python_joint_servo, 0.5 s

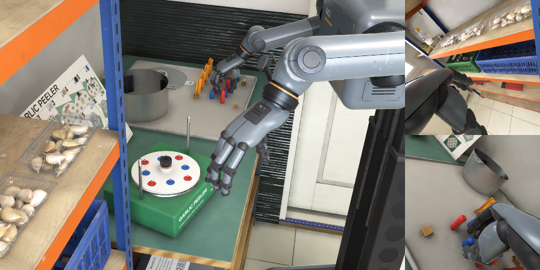R joints -48 48 15 115 60 -35 -12, 304 -517 36, 0 0 -100, 100 4 0, 24, tips 17 26 124, 25 67 125, 6 67 124, -13 40 67. L joints 65 134 -65 123 -88 55 -134, 428 431 384, 0 -1 -100, -87 -50 1, 96, tips 17 13 122, 29 -106 123, 6 -107 125, -18 -107 121. Torso joints 743. Base. Camera 593 1201 958, -10 -83 -54, -99 10 3
right.servo_j([-0.837, 0.846, 0.269, 2.004, 1.050, -0.610, -0.209])
right.gripper.move(0.024)
right.move_thumb(0.017, 0.026, 0.124)
right.move_index(0.025, 0.067, 0.125)
right.move_middle(0.006, 0.067, 0.124)
right.move_ring(-0.013, 0.040, 0.067)
left.servo_j([1.130, 2.338, -1.139, 2.145, -1.536, 0.964, -2.340])
left.gripper.move(0.096)
left.move_thumb(0.017, 0.013, 0.122)
left.move_index(0.029, -0.106, 0.123)
left.move_middle(0.006, -0.107, 0.125)
left.move_ring(-0.018, -0.107, 0.121)
torso.move(0.743)
base.move(0.000, 0.000, 0.000)

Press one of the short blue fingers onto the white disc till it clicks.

right.servo_j([-0.838, 0.845, 0.270, 2.005, 1.049, -0.611, -0.208])
right.gripper.move(0.009)
right.move_thumb(0.017, 0.034, 0.124)
right.move_index(0.025, 0.058, 0.125)
right.move_middle(0.006, 0.058, 0.125)
right.move_ring(-0.013, 0.040, 0.068)
